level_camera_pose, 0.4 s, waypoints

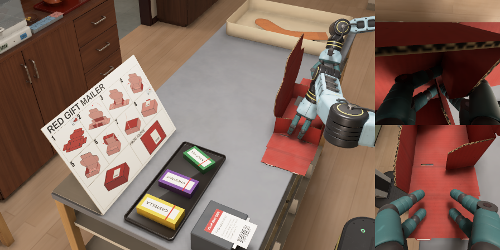R 519 888 1305, -28 78 -55, -89 0 45, 40, tips 19 -28 131, 19 28 131, -19 28 131, -19 -28 131. L 364 908 1040, -28 95 -10, -43 -22 -88, 0, tips 18 14 128, 19 1 125, -19 -4 127, -19 10 132. Base. Camera 1764, -1 64 77, 100 1 0
R630722576472578445411500545040t500500500i500500500m500500500r500500500 L591727510472595490457478412000t500500500i500500500m500500500r500500500 B500500500

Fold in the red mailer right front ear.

R642722569471577442411500545040 L590729510471595491457479412000t500491498i500509496m500514493r500474487
